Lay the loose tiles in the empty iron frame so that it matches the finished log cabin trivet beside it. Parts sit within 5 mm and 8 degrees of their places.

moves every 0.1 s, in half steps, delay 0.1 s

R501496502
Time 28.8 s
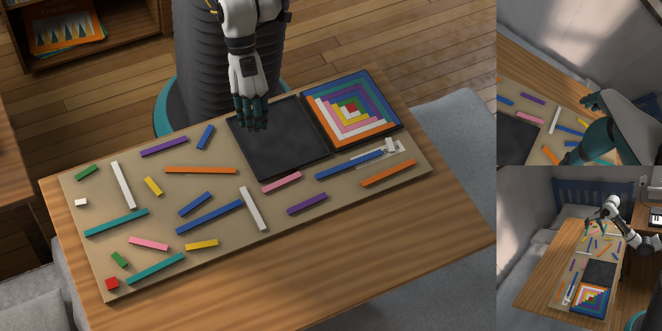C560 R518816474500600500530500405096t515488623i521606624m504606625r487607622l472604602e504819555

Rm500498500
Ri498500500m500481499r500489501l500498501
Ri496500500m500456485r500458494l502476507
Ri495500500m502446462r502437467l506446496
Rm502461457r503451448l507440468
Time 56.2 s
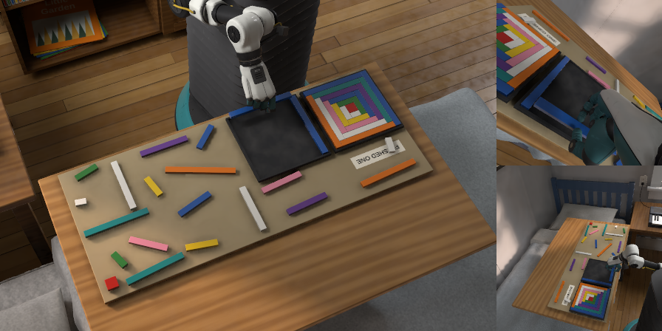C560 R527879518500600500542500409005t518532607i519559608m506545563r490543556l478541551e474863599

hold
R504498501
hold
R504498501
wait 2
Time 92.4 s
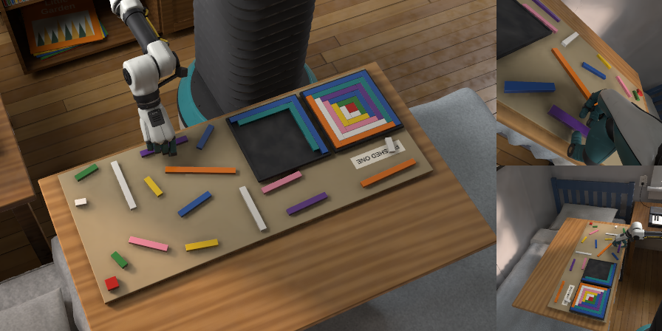C560 R464888489500600500543500410013t517527607i518567608m507543574r490540566l478539559e431831588

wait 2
Rt500505500i500495500
hold
Ri500495500
Ri501495500
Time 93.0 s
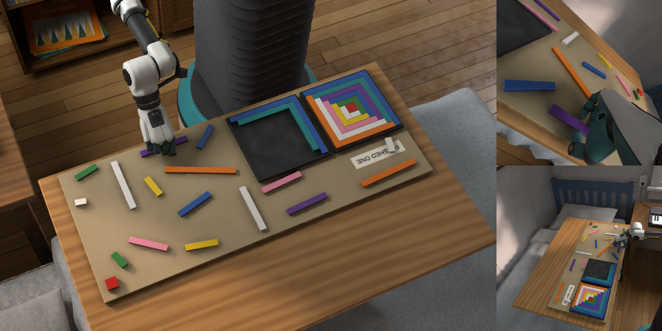C560 R464888489500600500543500410008t517531607i518563608m507543574r490540566l478539559e431831588

Ri501495500
Rt500502500i501494500
Rt500500499i500498499
Rt500502497i500497497m500500498r500500498l501500499
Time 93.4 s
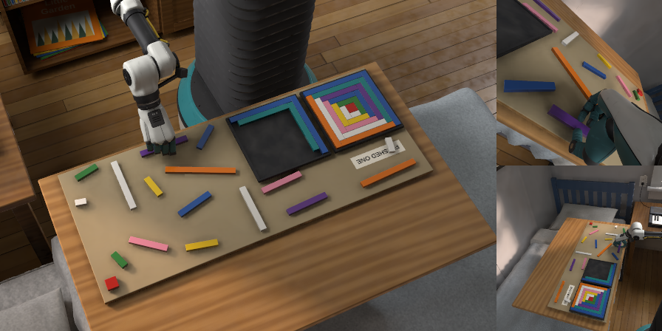C560 R464888489500600500543500410004t517532607i519559609m507543574r490540566l478539559e431831588

Rm500500497r500500497l501500497
Rt501505498i501495498m500500497r500500497
Rt501505498i501494498m500500497r500500497l500500497
Rt500506498i501493497m500500497r500500497
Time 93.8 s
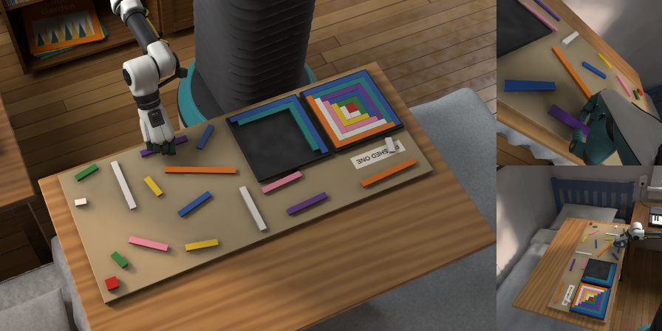C560 R464888489500600500543500410004t518532606i518559608m507543571r490540563l479539557e431831588

Ri501492496m500500497r500500497l501501498
R502496500
R502488500t501506497m500500497r500501497l500501498
R503478503500498500500
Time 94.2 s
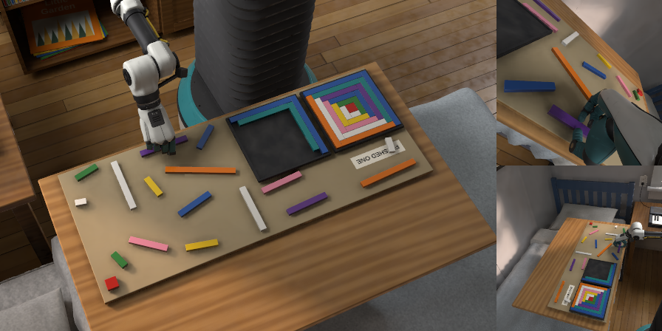C560 R464888489500600500543500410004t517532607i518559608m507543568r490540560l479540554e431831588

R511464505500494500500m500500497l500500498
R520456509500486500500
R539454518500474500500m500501498r499501499l500501499
R554458524500462500500
